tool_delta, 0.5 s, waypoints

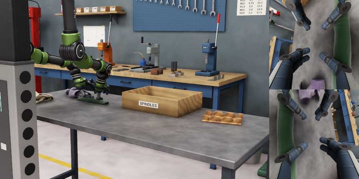R -198 411 2132, 7 66 75, 46 -69 56, 31, tips 0 -26 146, 12 23 146, -12 23 147. L -269 413 2189, 72 66 21, -47 69 -56, 25, tips 0 23 146, 12 -19 147, -12 -19 147. Base. Camera 458, 0 17 99, 100 0 0

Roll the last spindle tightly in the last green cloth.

R511507480507495502519t500490500i500506500m500507500 L499491455498493498499t500498499i500500500m500500500 B500500500
